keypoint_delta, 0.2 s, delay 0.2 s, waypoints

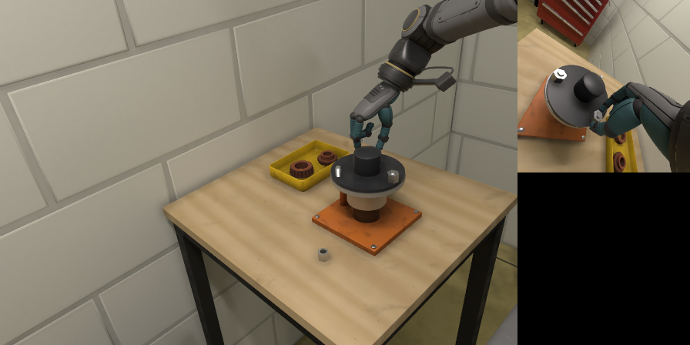R 161 377 679, 1 100 0, -97 1 -25, 13, tips 12 21 104, 13 57 106, 5 37 61. Base. Camera 504, -6 51 86, 99 12 0

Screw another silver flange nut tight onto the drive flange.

R501501500485500505512499492t500505500i500490499m500500502 B500500500
